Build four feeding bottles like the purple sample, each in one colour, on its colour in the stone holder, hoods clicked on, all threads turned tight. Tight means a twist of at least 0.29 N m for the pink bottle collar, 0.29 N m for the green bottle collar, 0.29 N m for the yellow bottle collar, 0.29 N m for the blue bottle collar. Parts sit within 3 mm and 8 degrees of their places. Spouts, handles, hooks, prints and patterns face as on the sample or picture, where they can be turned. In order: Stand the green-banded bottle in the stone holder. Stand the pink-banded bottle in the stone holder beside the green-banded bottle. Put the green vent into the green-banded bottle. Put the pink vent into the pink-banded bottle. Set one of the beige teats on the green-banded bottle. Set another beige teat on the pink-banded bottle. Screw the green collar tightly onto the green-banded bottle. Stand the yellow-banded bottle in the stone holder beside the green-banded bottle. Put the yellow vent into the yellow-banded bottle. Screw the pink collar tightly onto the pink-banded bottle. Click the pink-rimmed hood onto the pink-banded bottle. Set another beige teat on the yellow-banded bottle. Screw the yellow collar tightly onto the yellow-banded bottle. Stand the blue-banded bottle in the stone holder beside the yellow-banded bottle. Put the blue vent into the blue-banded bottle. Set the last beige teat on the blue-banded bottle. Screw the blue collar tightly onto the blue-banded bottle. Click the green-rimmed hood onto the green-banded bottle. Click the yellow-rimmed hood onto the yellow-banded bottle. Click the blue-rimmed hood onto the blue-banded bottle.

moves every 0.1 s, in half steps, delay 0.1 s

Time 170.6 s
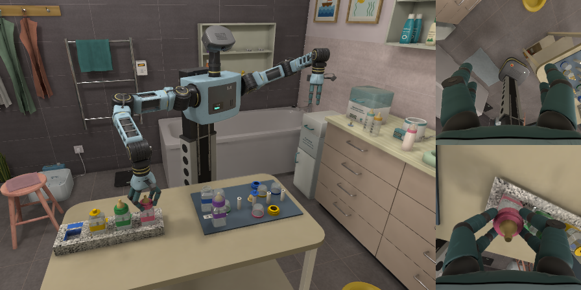C526 R431663459500600500416500445032t519476631i519525630m481524630r481476631e400588527 L627601598500600500469500405112t519566631i519434631m481434631r481566631e607573667

R499498503500662500500
R498500501500662500500
R500500500500664500500
R501500502500664500500e499506498
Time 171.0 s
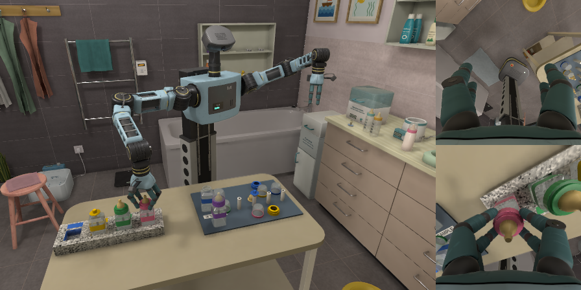C526 R431663459500600500405500530032t519476631i519525631m481524631r481476631e400587527 L627601598500600500469500405112t519566631i519434631m481434631r481566631e607573667

R501498502500664500500
R499498503500662500500
R498500501500662500500
R499500503501664502500
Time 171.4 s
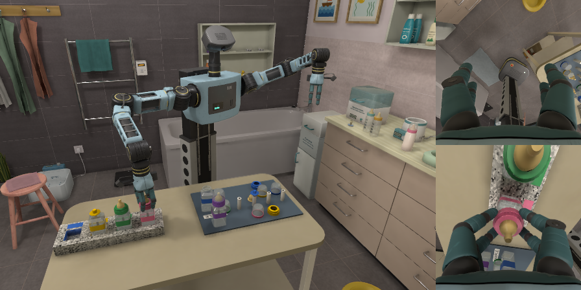C526 R431663459501600500463500593032t519476631i519525631m481524631r481476631e400588527 L627601598500600500469500405112t519566631i519434631m481434631r481566631e607573667

R499500503501664502500
R499500503500664500500
R499500503500662500500
R499498503500662500500e499506498
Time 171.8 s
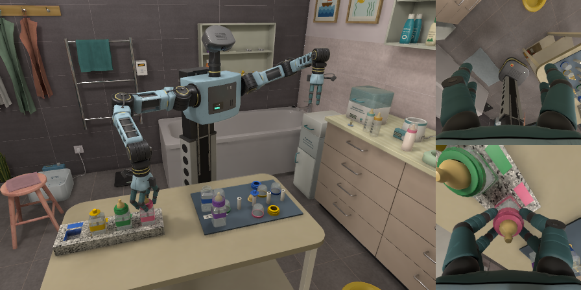C526 R431663459500600500549500587032t519476631i519525631m481524631r481476631e400587526 L627601598500600500469500405112t519566631i519434631m481434631r481566631e607573667

R499500503500662500500
R499500503500664500500
R499500503500662500500
R499498503500654500500
